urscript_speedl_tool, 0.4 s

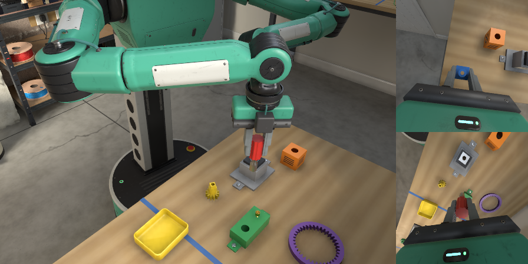R 123 454 519, 0 100 0, 100 0 1, 25. L 237 553 819, 37 86 -34, -69 0 -73, 29. Base. Camera 630, 0 62 79, 100 0 0

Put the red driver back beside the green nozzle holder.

speedl(in_tool([-0.147, -0.025, 0.031, 0.00, 0.01, 2.00]), a=5) # right
rq_move(255) # right
speedl(in_tool([0.000, 0.000, 0.000, 0.00, 0.00, 0.00]), a=5) # left
rq_move(210) # left
set_base([0.000, 0.000, 0.000])
